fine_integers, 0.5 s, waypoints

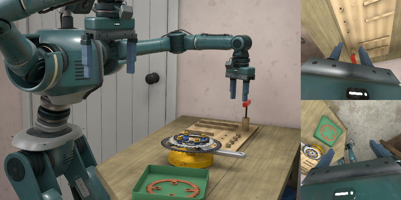R 436 -400 1206, 0 1 -100, -39 -92 0, 110. L 547 387 1020, 0 0 -100, -87 49 0, 51. Base. Camera 945 -1261 1339, -42 89 -20, 90 43 1
43574,-39995,120564,-30744,6180,87,11000,54741,38723,101968,-15930,27063,-26,5055,0,0,0

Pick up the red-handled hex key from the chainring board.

43577,-39997,120566,-30747,6180,88,11000,55772,48459,101642,-22101,22247,-13,5055,4,-1,-1
